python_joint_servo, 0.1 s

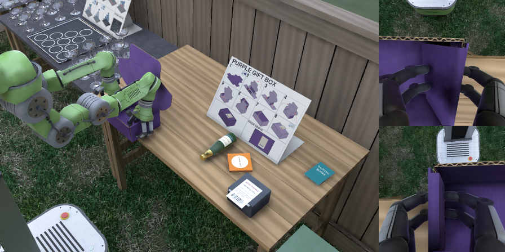R joints -10 18 49 16 51 -137 -28, 498 -127 793, -39 -7 -92, -1 100 -7, 5, tips 19 -11 128, 18 10 128, -18 11 128, -18 -11 128. L joints -13 -7 70 33 39 -118 -37, 526 96 819, 2 0 -100, 0 100 0, 43, tips 18 30 130, 18 -30 130, -18 -29 130, -18 28 130. Torso joints 695. Base. Camera -180 -1188 2033, 49 53 -69, 73 -68 0
right.servo_j([-0.170, 0.321, 0.860, 0.287, 0.897, -2.391, -0.496])
right.gripper.move(0.005)
right.move_thumb(0.019, -0.011, 0.128)
right.move_index(0.018, 0.010, 0.128)
right.move_middle(-0.018, 0.011, 0.128)
right.move_ring(-0.018, -0.011, 0.128)
left.servo_j([-0.229, -0.121, 1.226, 0.582, 0.687, -2.056, -0.654])
left.gripper.move(0.043)
left.move_thumb(0.018, 0.030, 0.130)
left.move_index(0.018, -0.030, 0.130)
left.move_middle(-0.018, -0.029, 0.130)
left.move_ring(-0.018, 0.028, 0.130)
torso.move(0.695)
base.move(0.000, 0.000, 0.000)

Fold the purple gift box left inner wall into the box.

right.servo_j([-0.163, 0.400, 0.779, 0.232, 0.909, -2.395, -0.494])
right.gripper.move(0.000)
right.move_thumb(0.019, -0.001, 0.121)
right.move_index(0.018, -0.006, 0.117)
right.move_middle(-0.018, -0.005, 0.117)
right.move_ring(-0.018, 0.006, 0.117)
left.servo_j([-0.221, -0.035, 1.202, 0.477, 0.748, -2.131, -0.617])
left.gripper.move(0.034)
left.move_thumb(0.018, 0.027, 0.129)
left.move_index(0.018, -0.024, 0.128)
left.move_middle(-0.018, -0.023, 0.128)
left.move_ring(-0.018, 0.021, 0.128)
